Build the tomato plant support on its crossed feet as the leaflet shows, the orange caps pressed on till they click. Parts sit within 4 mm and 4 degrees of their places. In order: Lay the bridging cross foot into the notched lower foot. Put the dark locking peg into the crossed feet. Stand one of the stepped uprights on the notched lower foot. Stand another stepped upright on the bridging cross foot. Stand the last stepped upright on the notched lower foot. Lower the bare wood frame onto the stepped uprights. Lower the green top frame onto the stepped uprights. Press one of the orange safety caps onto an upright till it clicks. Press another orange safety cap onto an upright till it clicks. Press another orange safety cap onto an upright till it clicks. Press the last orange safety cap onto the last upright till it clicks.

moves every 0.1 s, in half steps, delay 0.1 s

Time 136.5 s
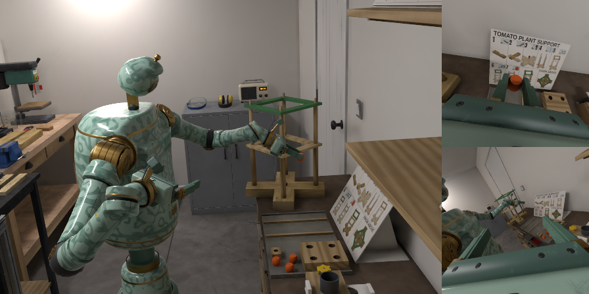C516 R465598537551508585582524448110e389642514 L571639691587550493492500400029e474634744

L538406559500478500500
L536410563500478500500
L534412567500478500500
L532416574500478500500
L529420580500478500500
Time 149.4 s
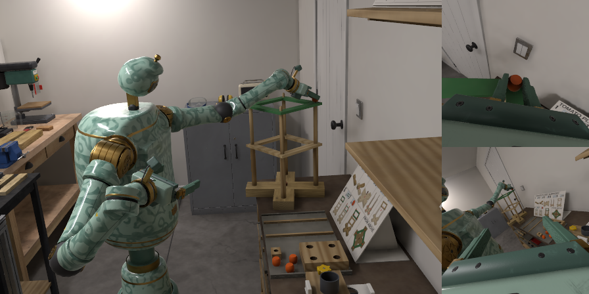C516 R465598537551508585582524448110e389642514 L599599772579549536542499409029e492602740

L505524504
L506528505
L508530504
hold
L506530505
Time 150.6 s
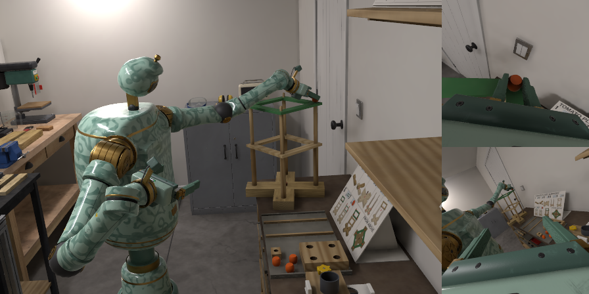C516 R465599537551508585582524448110e389642514 L600599772579549536542499409029e492603740

hold
hold
hold
L500492500
L500484500
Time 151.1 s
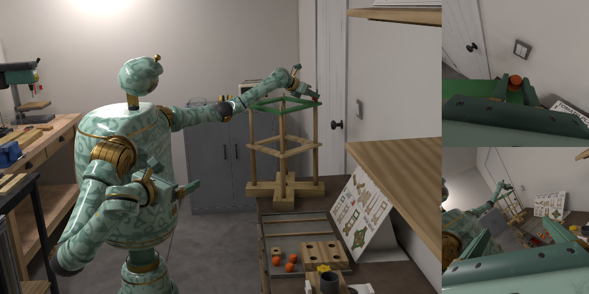C516 R465598537551508585582524448110e389642514 L599598772579550536542499409029e492601739

hold
L500496500
hold
hold
hold
hold
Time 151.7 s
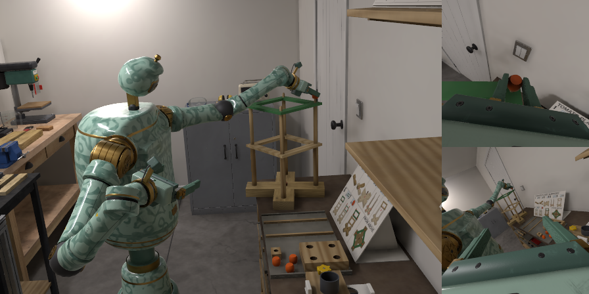C516 R465598537551508585582524448110e389642514 L599596772579550536542499409029e492600739

hold
L498486501
L496474501
L486472495
L476482488
L464494484
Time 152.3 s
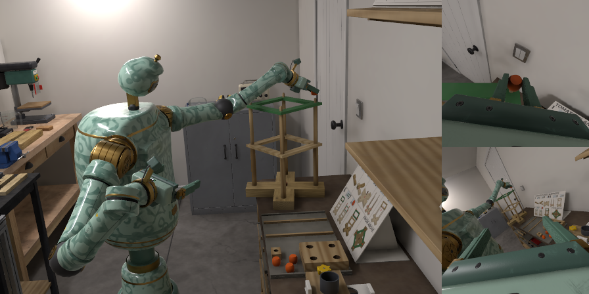C516 R465598537551508585582524448110e389642514 L597591771579550536542499409029e492600740

L457504482
L459506485
L471504487
L484502492
hold
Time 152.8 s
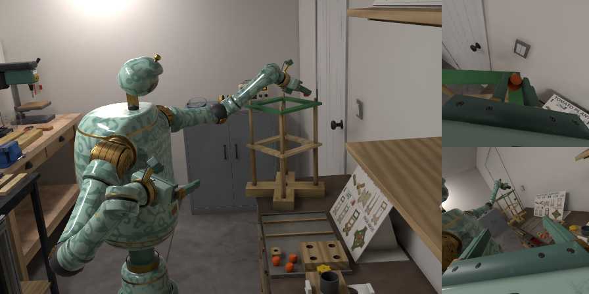C516 R465598537551508585582524448110e389642514 L588591767579550536542500409029e486605746

L497502500
hold
hold
hold
L520500510
L541502519
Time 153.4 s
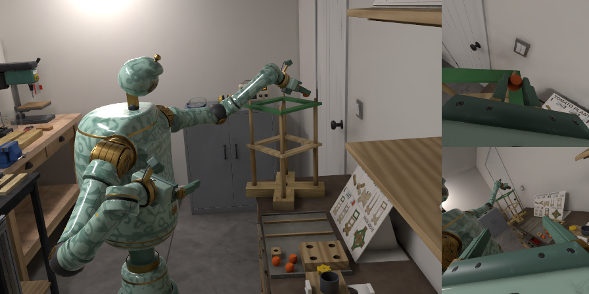C516 R465598537551508585582524448110e389642514 L589592767579550536542500409029e486605746

L553504521
L553508521
L532514514502500499500
L511520505
L500528503
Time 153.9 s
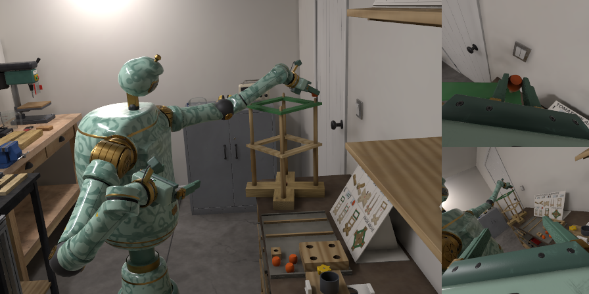C516 R465599537551508585582524448110e389642514 L599595772579550536542500409029e493600739

L498528501
L500526500
L503520500
L504520502
L506526505
